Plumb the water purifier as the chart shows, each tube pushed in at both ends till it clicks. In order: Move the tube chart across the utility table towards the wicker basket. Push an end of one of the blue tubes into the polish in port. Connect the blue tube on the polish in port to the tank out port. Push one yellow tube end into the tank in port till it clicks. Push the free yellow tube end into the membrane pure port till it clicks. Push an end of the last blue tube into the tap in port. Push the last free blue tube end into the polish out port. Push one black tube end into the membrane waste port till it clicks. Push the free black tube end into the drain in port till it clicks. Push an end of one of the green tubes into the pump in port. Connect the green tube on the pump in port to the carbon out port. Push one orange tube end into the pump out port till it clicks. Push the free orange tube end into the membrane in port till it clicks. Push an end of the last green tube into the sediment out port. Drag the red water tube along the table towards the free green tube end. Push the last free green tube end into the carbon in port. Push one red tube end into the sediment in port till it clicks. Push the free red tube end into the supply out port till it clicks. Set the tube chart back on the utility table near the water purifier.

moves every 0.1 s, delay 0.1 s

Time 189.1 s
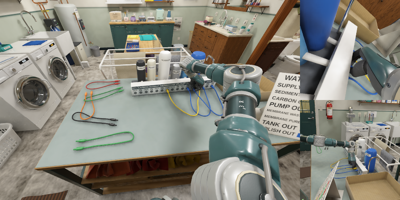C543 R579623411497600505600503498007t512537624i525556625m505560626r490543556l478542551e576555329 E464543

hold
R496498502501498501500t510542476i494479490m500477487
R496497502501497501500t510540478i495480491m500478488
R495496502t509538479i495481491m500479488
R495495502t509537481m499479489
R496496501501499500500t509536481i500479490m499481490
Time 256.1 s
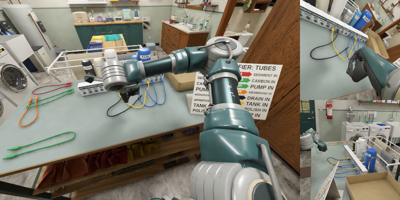C543 R476589349500600500519500598000t518542603i520553608m506545563r490543556l478542551e554536336 E464543

R526477509500513500500i501492495
R533485510500509500500t500504499
R537493510500507500500
R534497509500505500500
R519500505500503499500t500502500i499494496m500501498r500501499l500500499
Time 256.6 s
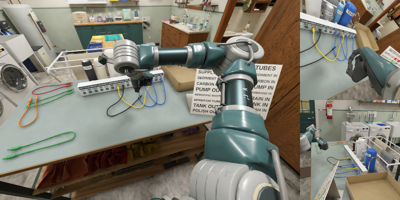C543 R493582355499600500536500593000t519542604i521553609m506545563r490543556l478542551e567537331 E464543

Rt499499502i498497498m500500499r500500499l500500499
Rm500499502r500499502l501499502
Rm500499504r500498503l501499503
Rm500499504r500499504l501499503
Rm500500503l500499502
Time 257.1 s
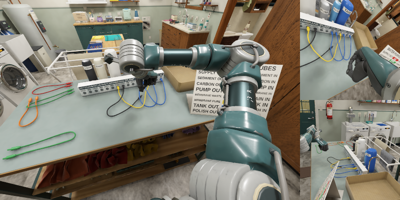C543 R494582355500600500536500593000t518541605i519553609m507544566r490542559l479541553e568538331 E464543

R501499499m500500502l500499502
R502499499r500499501
R510499502500502500500m500500501
R524499507500504500500
R533500510500505500500
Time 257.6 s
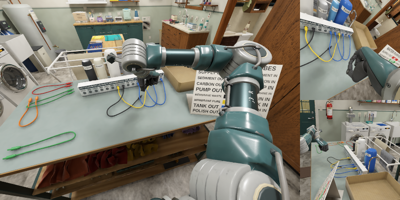C543 R500582357500600500540500592000t518541605i519553609m507544567r490541560l478540555e572539329 E464543

R533500509500505500500
R523500506500504500500
R510499502
hold
hold
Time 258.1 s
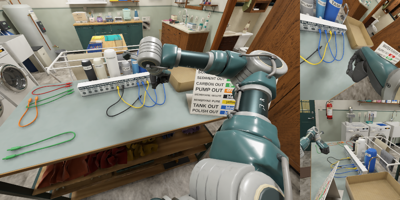C543 R508582360500600500544500590000t518541605i519553609m507544568r490541560l478540555e579543325 E464543

hold
hold
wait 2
R486509499501493500500t500499501i501499498m500500501r500500501l501500501
R473520500501485500500t499493502i499506499m500500502r500500502l501500502
R463528501500478500500t499487502i498514499m500498504r500498503l500500502
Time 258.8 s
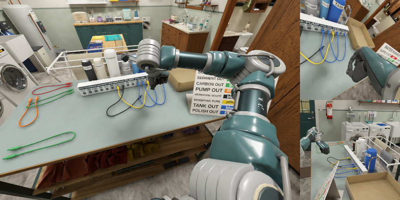C543 R503586360500600500535500594000t518540606i519554608m507544568r490541561l479540556e577544327 E464543

R459530502500473500500t499485501i498515500m500500506r500498503
R459531501500469500500r500499503l500500502e489504507
R460530501501468501500
R461529501501468501500l500500502
R461529502501468501500r500501501
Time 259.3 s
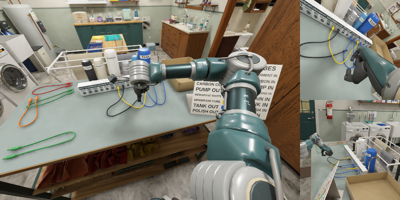C543 R482603361500600500482500598016t517525607i517569608m507544574r490539565l478540558e570546331 E464543

R459531502501469501500
R458531502501471501500l501499501
R462528502500478501500
R469522501500485501500
R482513500e485501505
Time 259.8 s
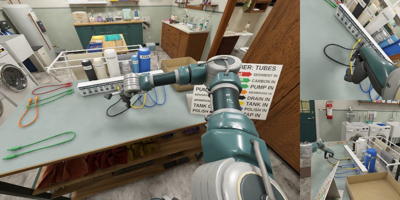C543 R463618363500600499442501581017t517525607i517569608m507544574r490540566l479539560e559551336 E464543

R494504499501497500500e494500502
Re499500500
hold
hold
hold
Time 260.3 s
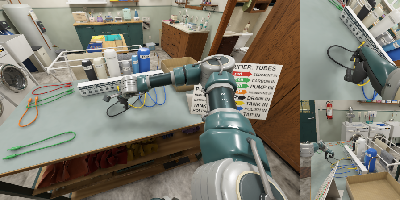C543 R461619363500600500440500580017t517525607i517569608m507544574r490540566l479539560e558550337 E464543

hold
hold
R495509496t500502500i500499500
R490518494t500503499i500497499m500500499r500500499l500500499
R488523493t500502500i500498500m499500500r499500500l499500500
R491522494t500501499i500498499l500501500
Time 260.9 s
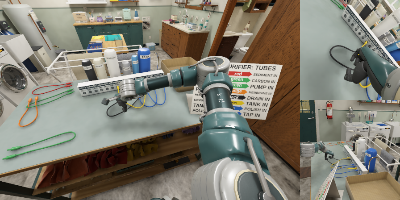C543 R458625361500600500440500580013t517527606i517567607m506544574r490540565l479539559e554553338 E464543

R495520496t501504499i501496499m500500498r500500499l500500499
R498516498t500501500i500499500m501500500r501500500l501500500
R499512498t500501500i500497500
R500509498t500500501i500500501m500500501r500500501
R500505499t500501500i500498500
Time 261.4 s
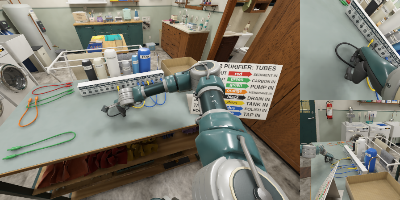C543 R457633360500600500440500580009t517529606i518564607m507544574r490540566l479539559e551556339 E464543

Rt500500501i500501500
hold
Rt500499500
Rt500502500i500498501
Rt500505500i500496501
Rt500504500
Rt500503500i500495500
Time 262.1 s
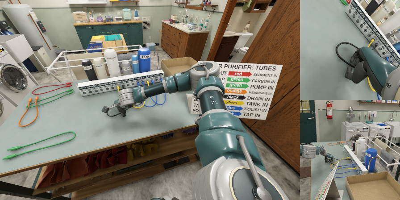C543 R456633361500600500440500580004t517533606i518561608m506544574r490540566l479539560e551557339 E464543

R501501498t500502500i500495500
hold
Rt500502500i500496500
Rt500502500i500496501
Rt500502500i500496501
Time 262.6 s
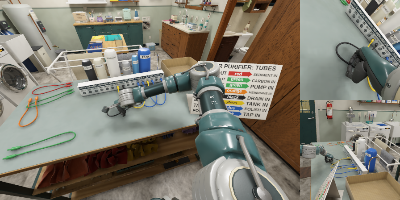C543 R456633361500600500440500580000t517537606i519555608m506544574r490540566l479539560e551557339 E464543

Rt500503500i500496500
Rt500503500i500495500
Rt500504499i501495499
Rt500505500i501495499
Rt500502499i500498499
Rt501505497i501496497m500500499r500500498l500500499
Ri501494497m500500497r500500497l500500497
hold
Rm500500497r500500497l501500497
Rm500500497r500500497
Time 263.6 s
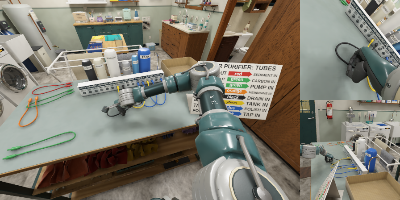C543 R456633361500600500440500580000t518537607i519553608m506544571r490540563l479539557e551557339 E464543

Rm500500497r500500497l500500498
Rm500500497r500500497l500500498
Rt500507497i501494497m500500497r500501498l500501498
R501498498t501509495i502492495m500500497r500501498
R501494498t501510495m500500497l500501498
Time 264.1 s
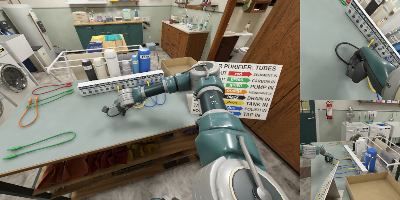C543 R456633361500600500440500580000t518538607i519553608m507544566r491540559l479540553e551556339 E464543

R500490498i501491495m500501498r499501498
R499489498m500501498
Ri498492495l500501499
Rr500501499
R500499499
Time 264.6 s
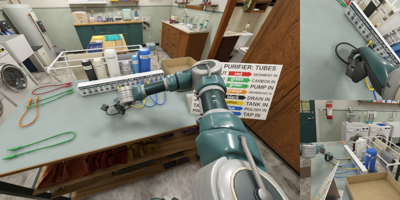C543 R457630360500600500440500580000t519538608i522553609m507545563r490541557l478541552e552555339 E464543

Rr500501499
R499498497500501500500r500501499
R498497487500506500500
R497495475500510500500
R497493468500513500500e486496502
